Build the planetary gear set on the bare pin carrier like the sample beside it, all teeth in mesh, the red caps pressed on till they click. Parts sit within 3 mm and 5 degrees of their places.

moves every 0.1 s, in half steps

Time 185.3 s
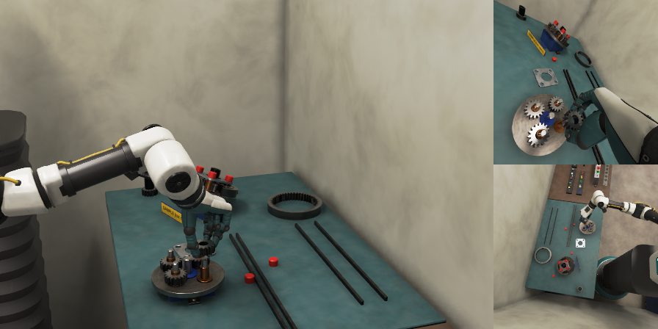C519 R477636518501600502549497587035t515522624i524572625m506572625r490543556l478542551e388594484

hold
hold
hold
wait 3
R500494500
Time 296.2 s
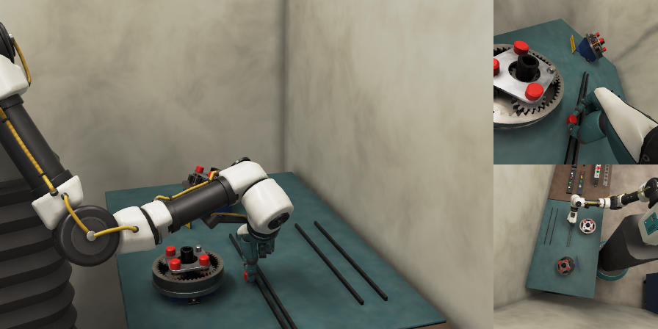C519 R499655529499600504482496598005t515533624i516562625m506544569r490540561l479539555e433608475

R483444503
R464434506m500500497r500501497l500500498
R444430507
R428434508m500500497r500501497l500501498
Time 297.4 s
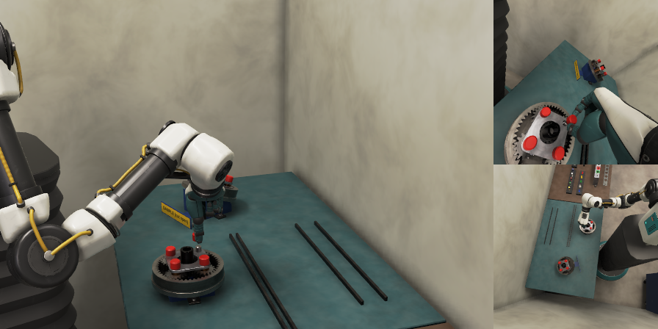C519 R473635532499600504483496598006t515533624i516562625m507545564r490542556l478541551e419611464

R499498502
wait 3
R499500502
R501500503
hold
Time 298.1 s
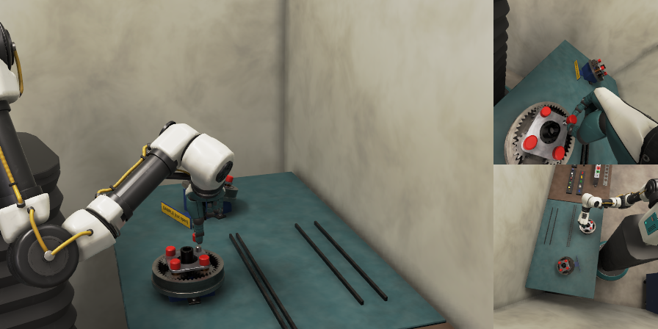C519 R473636532499600504483496598006t515533624i516562625m507545564r490542556l478541551e419611464

hold
hold
R498502504
R497508503
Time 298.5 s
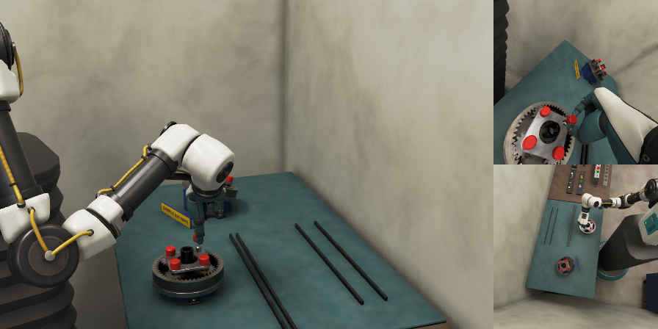C519 R473636532499600504483496598006t515533624i516562625m507545564r490542556l478541551e419612464

R497514503
R497516503
R498518504
R499518502
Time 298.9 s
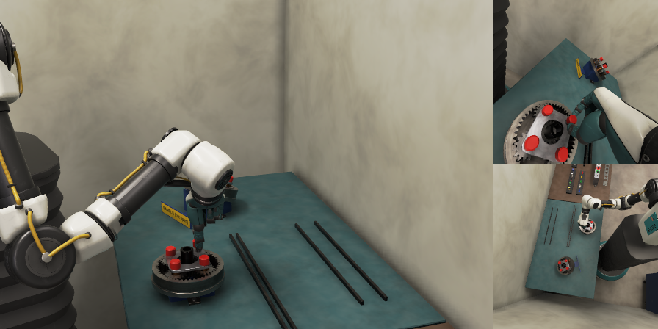C519 R473640532499600504483496598006t515533624i516562625m507545564r490542556l478541551e417612465

R499512502
hold
hold
hold
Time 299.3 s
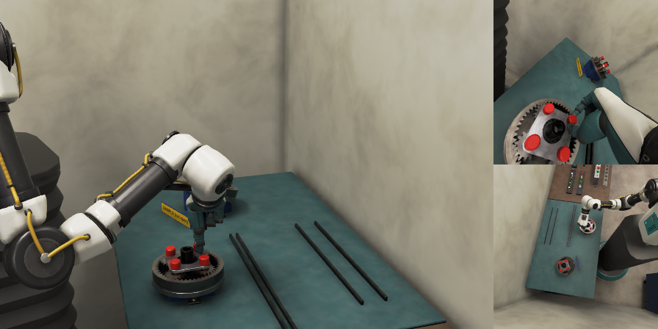C519 R473641532499600504483496598006t515533624i516562625m507545564r490542556l478541551e416613466

Rt502510497i501491497m500500499r500501500l500501500
Rt500503499i500497499l500501500
Rt500499500i500501500m500500501r500499500l500499500
Rt500498500i500503500m500500501r500499500l500499500
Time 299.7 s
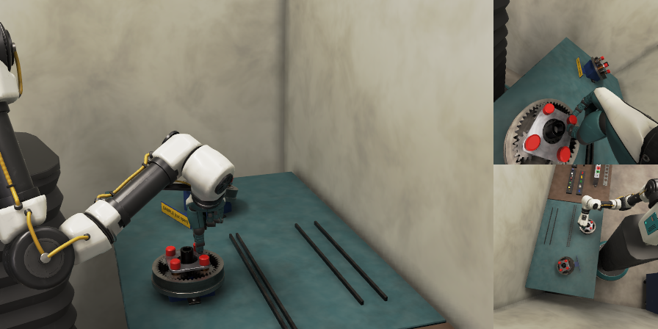C519 R473641532499600504483496598008t515531624i515564625m507545564r490542556l478541551e416613466

Rt500498500
Ri500501500
R499496502i500499500
R499490502t500499500i500499500m500500501r500500501l501500501
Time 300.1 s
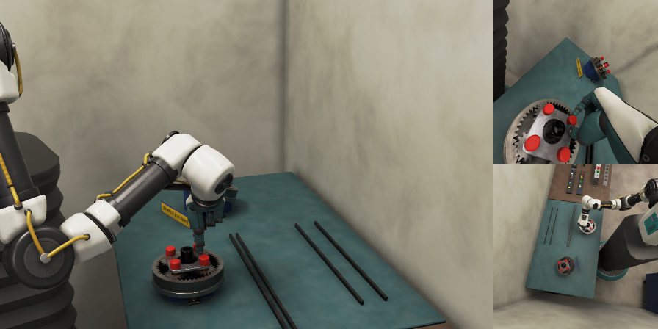C519 R473641532499600504483496598010t515529624i515565625m507545564r491542556l478541551e416613466

R499484502m500498503r500499502l501498502
R499480502t500499500i500501500m500498504r500499506l501499505
R498478504t500499500m500500503r500499504l500499504
R497482512496500498500m500501507
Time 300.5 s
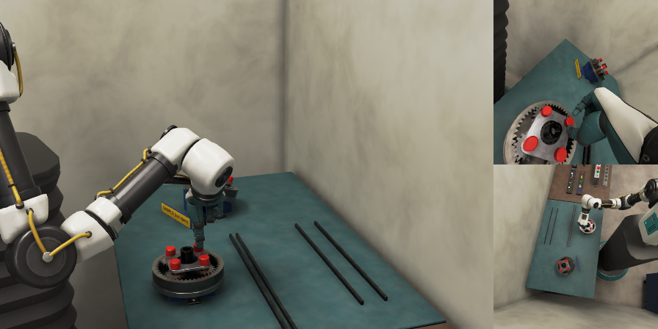C519 R473638532499600504483496598011t515528624i516566625m507543568r491540561l479539556e417612465

R494490522494500499500r500500502l500500502
R492496527494500499500
R491498524494500499500m499500502r499500502l500500502
R495504515r499500502l500500502
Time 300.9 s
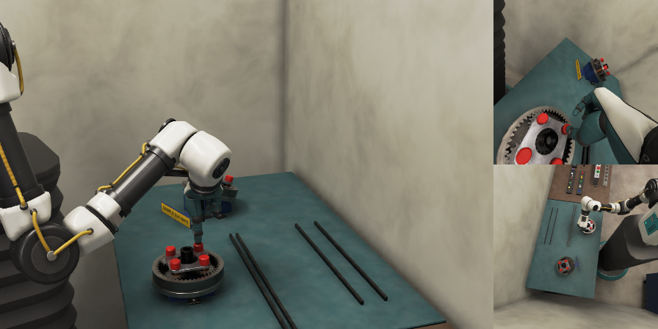C519 R472637536500600500483500598011t515528624i516566625m506544574r490540563l478539558e415615474

R497510507r500500502
R499516502r500500502
R498520499l501500501
R497526501
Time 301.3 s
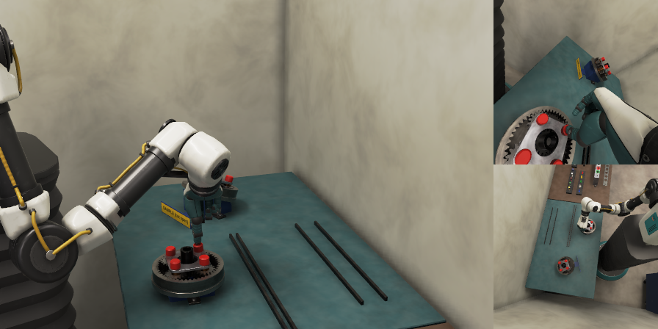C519 R472638536501600499483501598011t516529624i516566625m506543574r490540566l479539559e415616477

R499528502t499499501
R499528502
R499528502
hold
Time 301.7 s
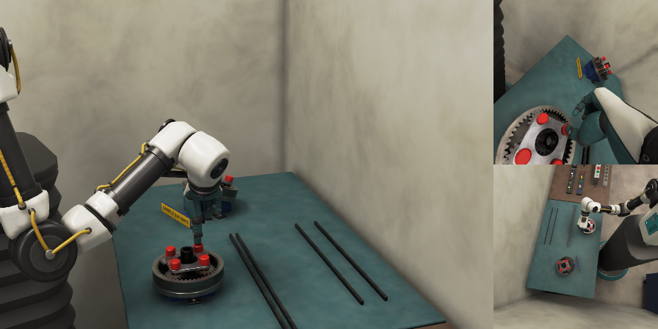C519 R472638536501600499483502598011t516528624i516566625m506543574r490540566l479539560e415616478

Rt498499501
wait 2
R497510501t497494502i499504500
R497492501t497493502
R499464502
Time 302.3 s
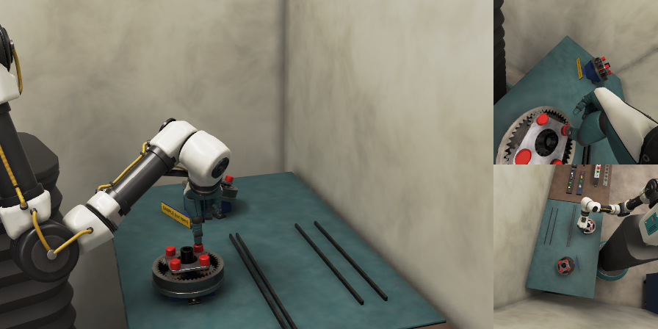C519 R472637537500600499483501598017t514524625i515569625m506544574r490540566l479539560e415616478

R499438502t498494501
R497422503t501500499
R497422503t501502499
R497428503
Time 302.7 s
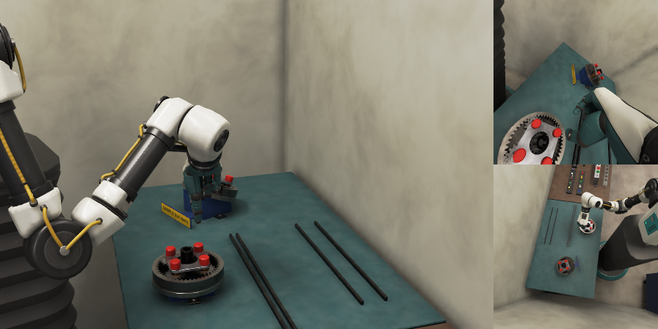C519 R472624537500600500483500598018t514523625i515569625m506544574r490540566l479539560e421614476

R499438502
R499452502
R499462502
R497478503t501501500
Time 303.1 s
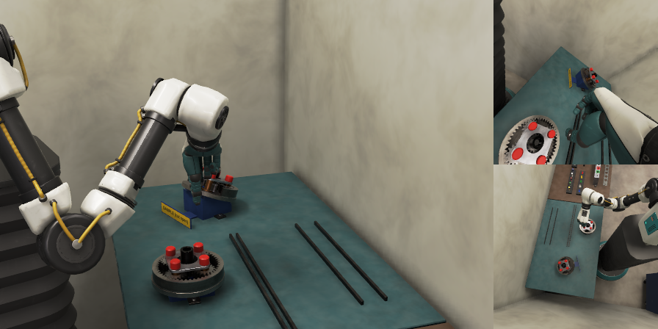C519 R472615537500600500483500598018t514524625i515569625m506544574r490540566l479539560e426611474

hold
hold
R499496502
hold
hold
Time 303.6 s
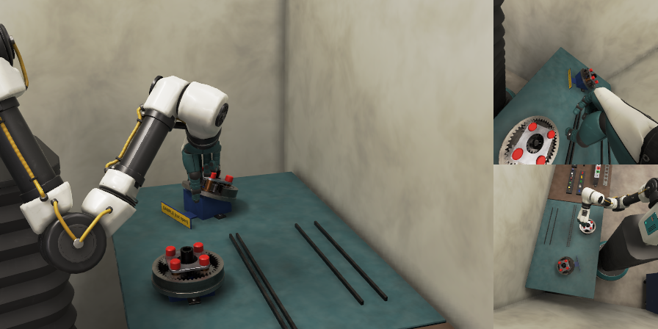C519 R472615537500600500483500598017t515524625i515569625m506544574r490540566l479539560e427611474

hold
hold
hold
hold
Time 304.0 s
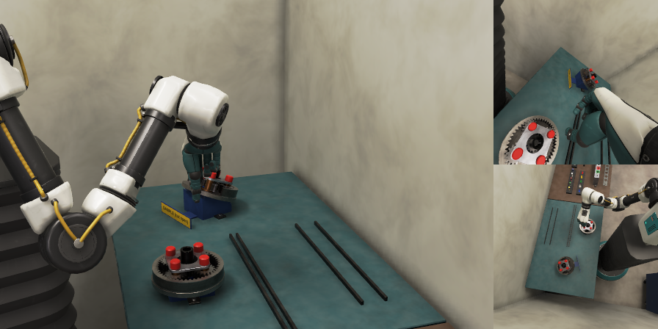C519 R472615537500600500483500598017t515524625i515569625m506544574r490540566l479539560e427611474

hold
hold
hold
hold
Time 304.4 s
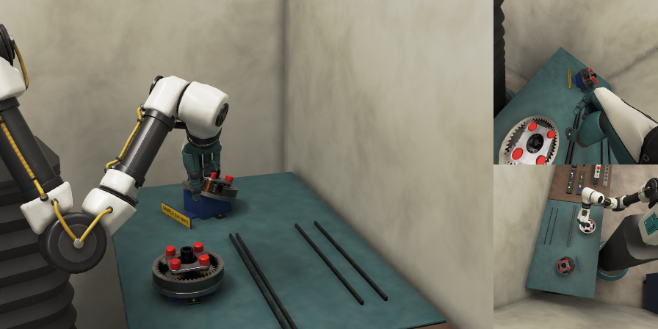C519 R472615537500600500483500598017t515524625i515569625m506544574r490540566l479539560e427611474

done
